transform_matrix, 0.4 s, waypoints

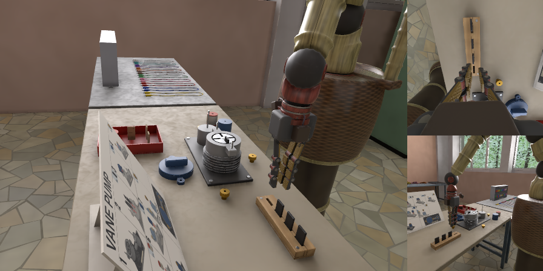R 561 269 118, 0 -1 -100, 95 -30 1, 18. Base. Camera 1084 655 515, -53 -73 -43, -83 56 7
matrix: 0.299 0.954 0.002 0.561 0.954 -0.299 -0.012 0.269 -0.011 0.005 -1.000 0.118; gripper: 0.018
base: 0.000 0.000 0.000

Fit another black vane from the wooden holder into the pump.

matrix: 0.298 0.954 0.009 0.563 0.954 -0.298 0.002 0.293 0.004 0.008 -1.000 0.107
